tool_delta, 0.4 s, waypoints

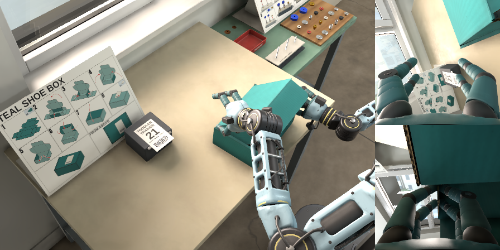R 345 950 874, -77 -2 64, -63 -6 -77, 0, tips 18 -6 130, 19 8 130, -19 8 130, -19 -5 130. L 111 858 721, -35 61 71, 15 79 -60, 76, tips 18 46 131, 19 -46 131, -19 -46 131, -19 46 131. Base. Camera 1866, 1 79 61, 100 -1 0

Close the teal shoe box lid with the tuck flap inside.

R501500501500500501500t500515492i500482490m500479488r500515493 L586455480453524470499t500500501i500500500m500500500r500500500 B500500500
